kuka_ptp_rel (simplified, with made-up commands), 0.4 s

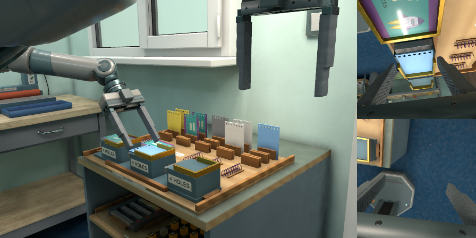R joints 121 46 -107 114 -69 87 -115, 529 -233 290, 0 0 -100, 0 -100 0, 128. L joints 79 60 -92 106 118 -53 120, 560 205 95, -1 -68 -74, 100 -1 0, 86. Torso joints 705. Base. Camera 42 -500 360, 67 71 -23, 72 -69 -3

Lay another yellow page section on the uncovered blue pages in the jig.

R: PTP_REL {A1 -0.03, A2 -0.03, A3 -0.01, A4 -0.09, A5 0.00, A6 0.01, A7 -0.07}
L: PTP_REL {A1 7.49, A2 -2.02, A3 1.40, A4 -3.28, A5 -7.27, A6 -11.66, A7 -8.68}
